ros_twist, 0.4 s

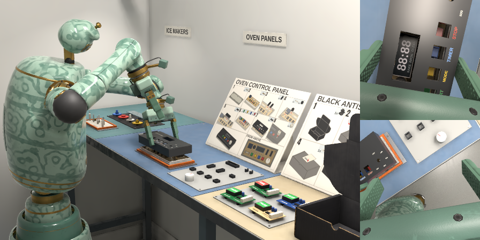R 407 -355 225, 43 0 -90, 1 -100 0, 109. L 453 -152 67, 17 -40 -90, -92 -38 -1, 96. Base. Camera 227 -1875 556, 16 96 -23, 99 -16 0

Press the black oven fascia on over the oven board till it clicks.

right_twist: {linear: {x: 0.000, y: 0.000, z: 0.000}, angular: {x: 0.00, y: 0.00, z: 0.00}}
right_gripper: {position: 0.109}
left_twist: {linear: {x: 0.000, y: 0.001, z: -0.003}, angular: {x: 0.00, y: -0.02, z: 0.00}}
left_gripper: {position: 0.085}
cmd_vel: {linear: {x: 0.000, y: 0.000}, angular: {z: 0.000}}
